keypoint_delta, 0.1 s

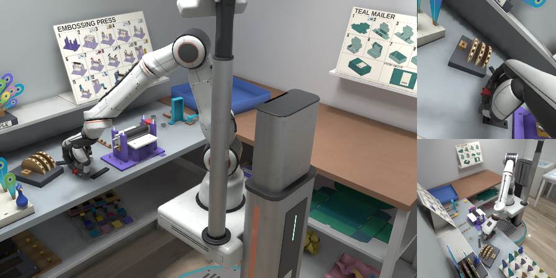R -464 883 1415, 0 100 0, -74 0 67, 4, tips 25 47 154, 26 84 156, 9 62 97, -14 57 87, -30 57 78. Base. Camera 889, 1 46 89, 100 -2 0

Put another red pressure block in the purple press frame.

R507474504494501501504500499t501506498i501494498m500500496r500501496l500501497 B500500500
